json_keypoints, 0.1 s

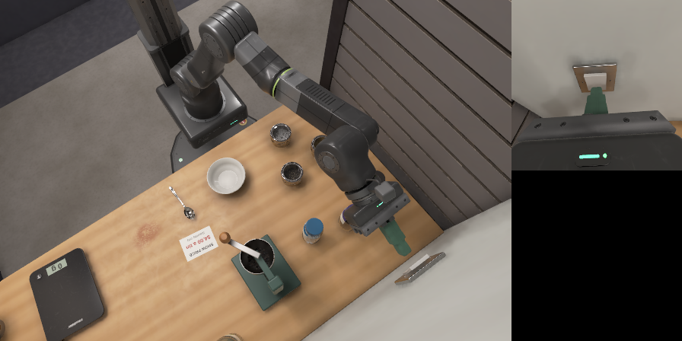R 867 77 336, 90 4 -44, 5 -100 0, 0. Camera 828 -178 1030, -35 15 -93, 55 83 -7
{"arm": {"points": [759.4, 72.2, 388.6, 866.6, 87.2, 335.8, 867.5, 67.3, 335.8]}}

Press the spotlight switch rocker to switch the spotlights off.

{"arm": {"points": [764.7, 72.8, 388.6, 871.9, 88.0, 335.8, 872.8, 67.7, 335.7]}}
